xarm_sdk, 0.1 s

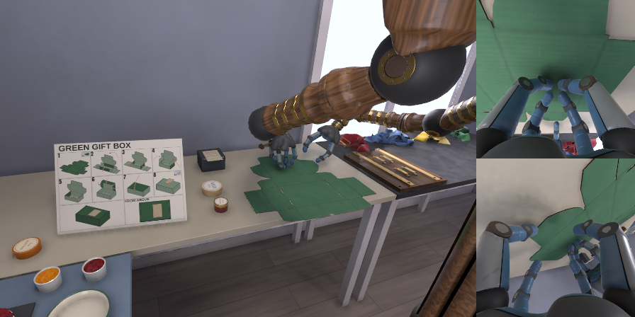R 818 -166 56, 1 64 -77, 1 77 64, 100, tips 0 -60 179, 60 0 179, 0 60 179, -60 0 179. L 813 0 24, 2 -25 -97, 71 69 -16, 21, tips 0 20 178, 20 -1 179, 0 -21 179, -21 0 179. Base. Camera -239 662 632, 84 -32 -44, -34 -94 4
right.set_servo_cartesian([817.8, -166.5, 55.6, 140.1, -0.1, 179.2])
right.set_gripper_position(436)
right.move_thumb(0.0, -60.2, 179.1)
right.move_index(59.6, 0.0, 179.0)
right.move_middle(0.0, 59.6, 179.0)
right.move_ring(-59.6, 0.0, 179.0)
left.set_servo_cartesian([812.6, 0.4, 24.1, -170.5, 10.6, 136.1])
left.set_gripper_position(91)
left.move_thumb(0.0, 20.0, 178.1)
left.move_index(20.0, -1.2, 178.5)
left.move_middle(0.0, -20.5, 178.6)
left.move_ring(-20.8, 0.1, 178.9)
base.move(0.0, 0.0, 0.0)

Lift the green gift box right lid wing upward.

right.set_servo_cartesian([814.3, -161.6, 47.6, 140.0, -0.1, 177.8])
right.set_gripper_position(437)
right.move_thumb(0.0, -60.0, 179.1)
right.move_index(59.9, 0.0, 179.1)
right.move_middle(0.0, 60.0, 179.1)
right.move_ring(-59.9, 0.0, 179.1)
left.set_servo_cartesian([808.5, -2.7, 10.5, -169.4, 10.6, 136.1])
left.set_gripper_position(152)
left.move_thumb(0.0, 33.1, 183.8)
left.move_index(32.0, -2.2, 183.5)
left.move_middle(0.0, -21.1, 178.7)
left.move_ring(-20.7, -0.4, 178.4)
base.move(0.1, 0.0, 0.0)
